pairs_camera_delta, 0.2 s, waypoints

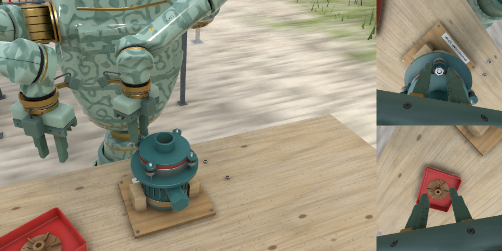R -286 60 723, -4 81 59, 96 19 -19, 36. L -123 22 851, -4 82 57, 55 -46 69, 26. Base. Camera 720, 4 -81 -58

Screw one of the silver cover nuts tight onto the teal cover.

R: position x=+0 y=+0 z=+0 rotation rx=-0.1 ry=+0.1 rz=-0.1 | L: position x=+0 y=+0 z=+0 rotation rx=-0.1 ry=+0.2 rz=+0.0 | base forward=+0 left=+0 turn_left=+0.0
